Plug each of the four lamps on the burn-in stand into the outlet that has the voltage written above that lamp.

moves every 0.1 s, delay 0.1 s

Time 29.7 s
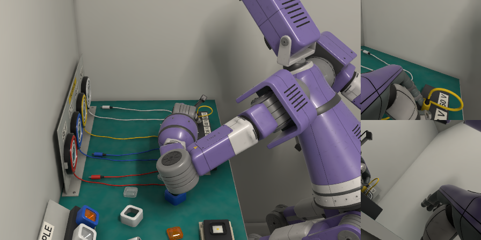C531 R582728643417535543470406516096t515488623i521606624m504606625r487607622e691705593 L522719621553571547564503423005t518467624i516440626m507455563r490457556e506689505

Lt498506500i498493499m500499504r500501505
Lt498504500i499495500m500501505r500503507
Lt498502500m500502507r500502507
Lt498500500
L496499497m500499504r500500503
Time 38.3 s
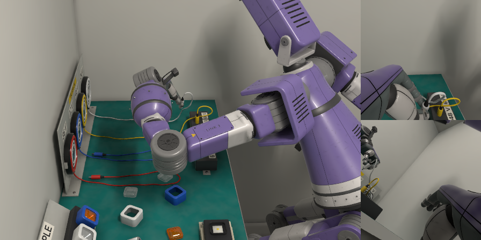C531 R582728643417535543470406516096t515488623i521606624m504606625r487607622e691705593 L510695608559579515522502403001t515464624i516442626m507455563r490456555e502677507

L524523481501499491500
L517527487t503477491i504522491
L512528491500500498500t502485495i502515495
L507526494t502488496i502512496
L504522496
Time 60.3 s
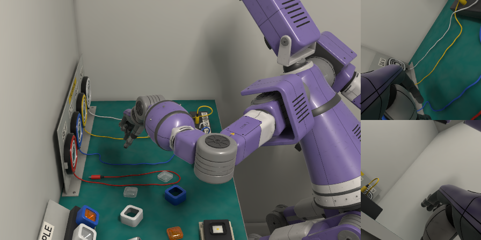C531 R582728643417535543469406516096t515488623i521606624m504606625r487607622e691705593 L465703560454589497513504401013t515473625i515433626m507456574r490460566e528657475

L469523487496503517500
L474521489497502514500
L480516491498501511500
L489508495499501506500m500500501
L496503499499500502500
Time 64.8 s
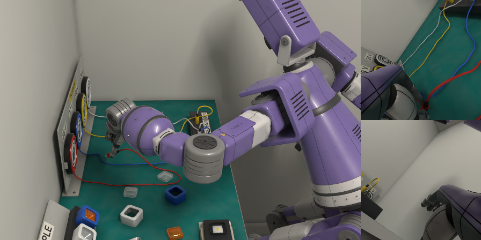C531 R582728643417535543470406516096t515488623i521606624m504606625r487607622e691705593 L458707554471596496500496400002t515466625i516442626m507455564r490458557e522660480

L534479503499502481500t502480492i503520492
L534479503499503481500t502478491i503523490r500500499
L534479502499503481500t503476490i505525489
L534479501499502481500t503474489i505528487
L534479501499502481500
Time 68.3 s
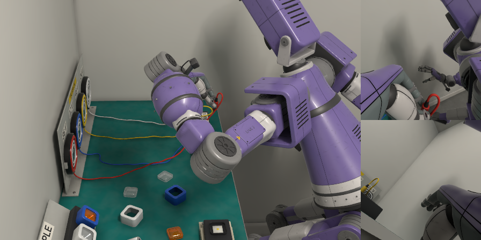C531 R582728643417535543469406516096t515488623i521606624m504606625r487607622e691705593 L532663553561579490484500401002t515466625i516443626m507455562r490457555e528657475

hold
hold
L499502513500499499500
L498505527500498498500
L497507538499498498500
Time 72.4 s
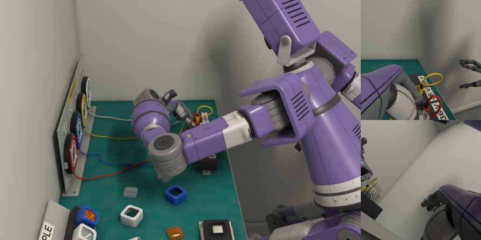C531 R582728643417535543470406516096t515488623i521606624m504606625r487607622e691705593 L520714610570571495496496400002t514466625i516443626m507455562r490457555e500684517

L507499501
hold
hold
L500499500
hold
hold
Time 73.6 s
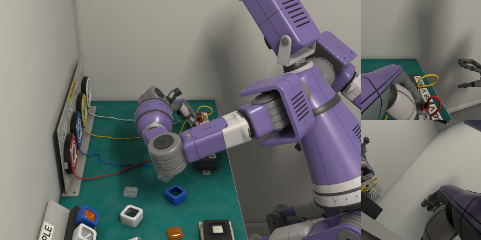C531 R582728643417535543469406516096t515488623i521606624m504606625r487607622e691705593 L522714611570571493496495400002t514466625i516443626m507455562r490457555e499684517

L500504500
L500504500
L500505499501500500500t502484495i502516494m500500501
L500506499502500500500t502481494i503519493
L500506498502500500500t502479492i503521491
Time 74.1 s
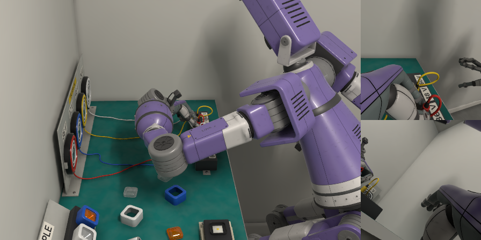C531 R582728643417535543470406516096t515488623i521606624m504606625r487607622e691705593 L522716611570571494496496400002t515466625i516444626m507455562r490457555e500685517

L500507498502500500500t502476491i504523490
L501506499502500500500t502474490i501526488
L501505500t502472488i500527486
L501506499500500500500
hold
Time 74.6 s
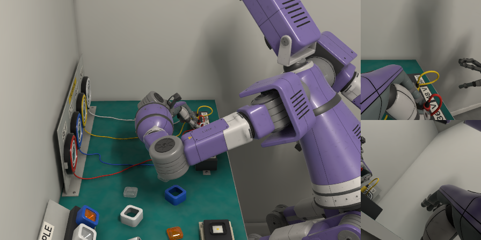C531 R582728643417535543470406516096t515488623i521606624m504606625r487607622e691705593 L522717611570571497496499400001t516466625i517444626m507455563r490457555e500686516

Lt502472489
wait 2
L500506499500500500500
L500506499500497500500
L500507498500491500500
L501507497500486500500
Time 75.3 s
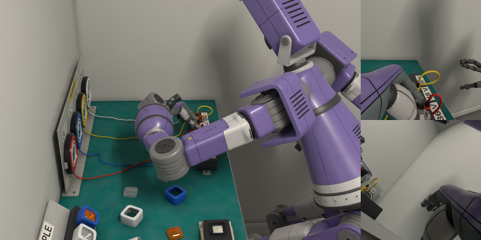C531 R582728643417535543470406516096t515488623i521606624m504606625r487607622e691705593 L522717611570571500500500400001t517466625i517444626m507455563r490457555e501686515

L501507496500485501500
L502507496500485501500
L502507497500485500500
hold
L501507499499503500500
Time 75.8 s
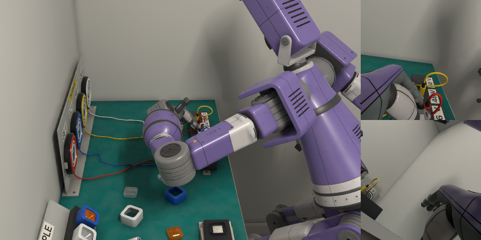C531 R582728643417534543470406516096t515488623i521606624m504606625r487607622e691705593 L522717610568571519526501403001t517466625i517444626m507455563r490457555e504683504

L501507501499512500500
L501506502500516500500
L501506502500516500500e493508520
L501506501499515500500e493505521
L501506501499512501500
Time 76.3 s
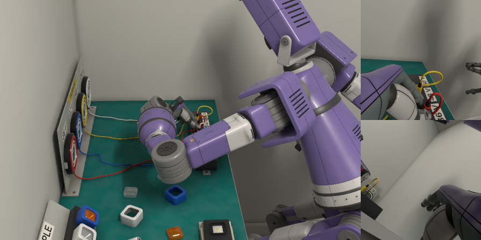C531 R582728643417535543470406516096t515488623i521606624m504606625r487607622e691705593 L522717611570571505505502400001t518466625i517444626m507455563r490457555e502685510

L501506500499507501500
hold
hold
Lt500470487i504529486
L501507499500499500500t501469487
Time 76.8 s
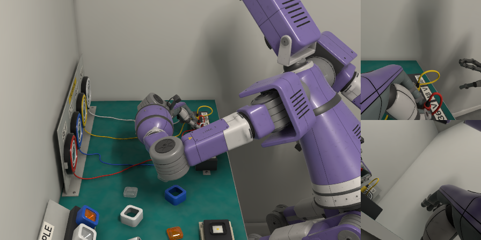C531 R582728643417535543470406516096t515488623i521606624m504606625r487607622e691705593 L522717611570571498496501400001t518466625i517444626m507455563r490457555e501686515

L501508498500494500500i505530485
L501508496500489500500
L501507496500486500500
L501506496500485500500
L502506496500485501500
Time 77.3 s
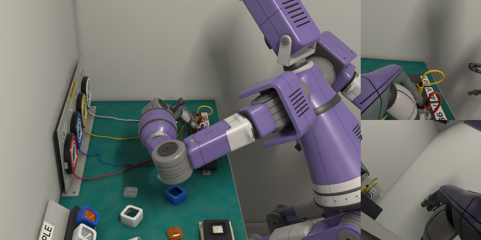C531 R582728643417535543470406516096t515488623i521606624m504606625r487607622e691705593 L522718610570571511513502401001t518466625i516444626m507455563r490457555e503685509

L502506496500487500500
L501506498499497500500
L501506500499508500500
L501506501499514500500
L501506502499515500500
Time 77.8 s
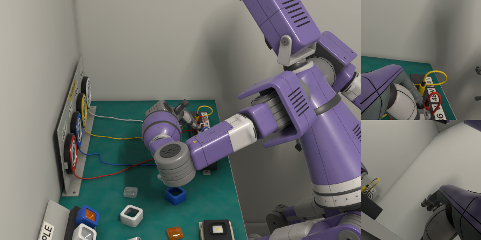C531 R582728643417535543470406516096t515488623i521606624m504606625r487607622e691705593 L522718610569571515519503402001t517465625i516444626m507455563r490457555e504683505

L501506502499516500500
L501506501499515500500
L502505500499509500500
L502505499500504501500
Le499498500
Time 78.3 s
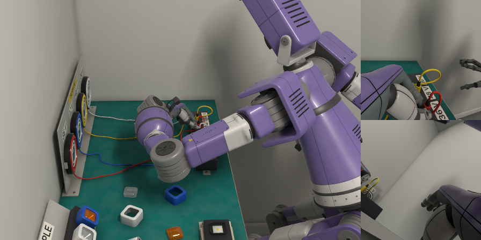C531 R582728643417535543469406516096t515488623i521606624m504606625r487607622e691705593 L522718611571571500497503400001t519466625i516444626m507455563r490457555e501687514

hold
hold
L502506498
L502507498499500500500
L503507497500495500500t500470487i506529486
L503508496500489500500
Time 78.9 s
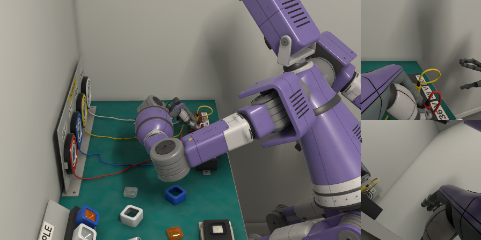C531 R582728643417535543470406516096t515488623i521606624m504606625r487607622e691705593 L522718611570571501498504400001t519466625i516445626m507455563r490457555e501687514

L503508496500487500500t499471488i505528487
L503507496499488500500
L502505498496491500500
L501502501494496500500
Lt499480492i503520491m500501502r500501502
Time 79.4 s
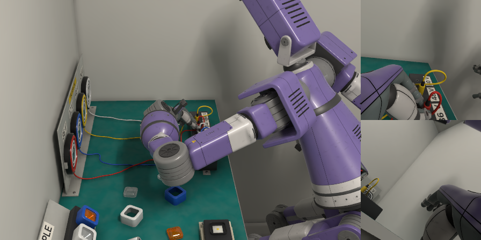C531 R582728643417535543470406516096t515488623i521606624m504606625r487607622e691705593 L522718610569571513518502402001t518465625i517444627m507455563r490457555e504684506

L501503501498500500500t498495497i500503497m499501506r500503506
Lt498505499i499491499m499501510r500501507
Lt498506499i499489499r500500507
Lt497506500i498488500m500500505r500501506
L500500500t497506500i499494500m500500502
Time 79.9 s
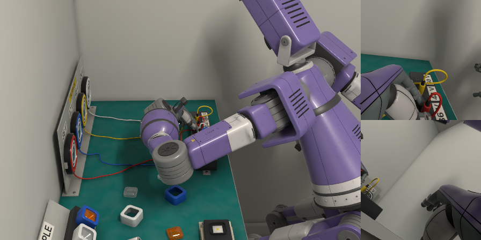C531 R582728643417535543470406516096t515488623i521606624m504606625r487607622e691705593 L522719610569572512518499402009t516470624i516436625m506456573r490458563e503684507

Li500499500r500501502
L499500499
L495499499
L490497499500501500500t499502501
L484489498500501503500t499501501
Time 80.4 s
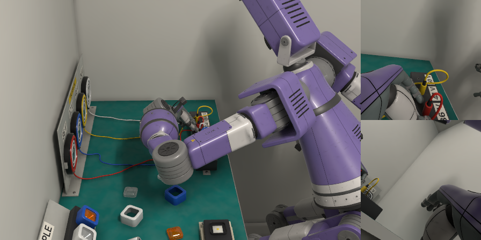C531 R582728643417535543470406516096t515488623i521606624m504606625r487607622e691705593 L520718610569572511517499402015t514475624i515433625m506456574r490460566e503684507

L480480497500500506500t501504500i500495500
L476469496499500511500t501508500i500489501
L476462496498501515500t501513500i500485501
L478456497498501517500t500512500i499487500e494477503
L483457498498501517500t500508500e494477505
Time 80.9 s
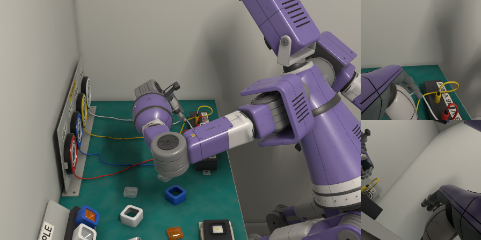C531 R582728643417535543470406516096t515488623i521606624m504606625r487607622e691705593 L508704608555583509516500401031t515485625i515421626m506456574r490460566e501678508

L487463498498501515500
L491473498499501511500i500499500
L495485499500501506500
hold
hold
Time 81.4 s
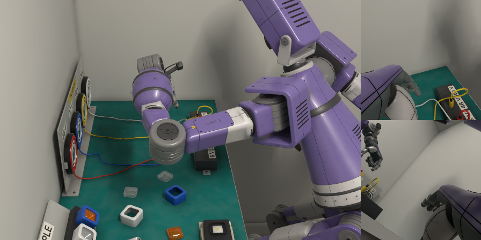C531 R582728643417535543470406516096t515488623i521606624m504606625r487607622e691705593 L503690607537593507515501401040t515491625i515416625m506456574r490460566e499670510

hold
hold
hold
hold
hold
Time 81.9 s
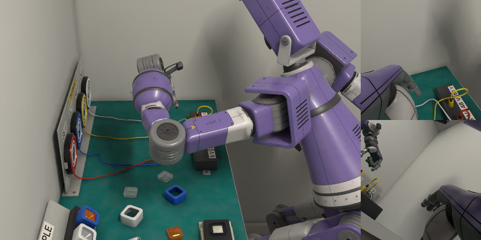C531 R582728643417535543470406516096t515488623i521606624m504606625r487607622e691705593 L503690607537593507515501401040t515491625i515416625m506456574r490460566e499670510

hold
hold
hold
hold
hold
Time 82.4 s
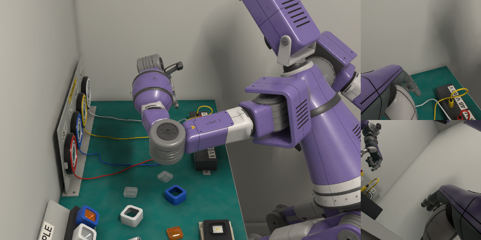C531 R582728643417535543470406516096t515488623i521606624m504606625r487607622e691705593 L503690607537593507515501401040t515491625i515416625m506456574r490460566e499670510

done
